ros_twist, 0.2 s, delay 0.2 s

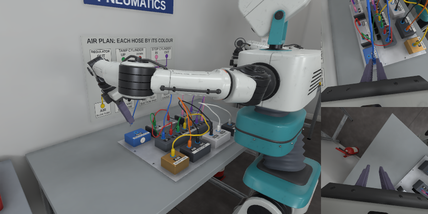R 401 -439 172, 0 0 -100, -46 89 0, 36. L 486 336 128, -7 -44 -90, -98 19 -2, 13. Base. Camera -166 798 462, 67 -66 -33, -70 -71 1

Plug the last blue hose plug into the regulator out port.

right_twist: {linear: {x: 0.000, y: 0.000, z: 0.000}, angular: {x: 0.00, y: 0.00, z: 0.00}}
right_gripper: {position: 0.036}
left_twist: {linear: {x: 0.047, y: -0.064, z: -0.072}, angular: {x: -0.59, y: 0.16, z: -0.20}}
left_gripper: {position: 0.000}
cmd_vel: {linear: {x: 0.000, y: 0.000}, angular: {z: 0.00}}
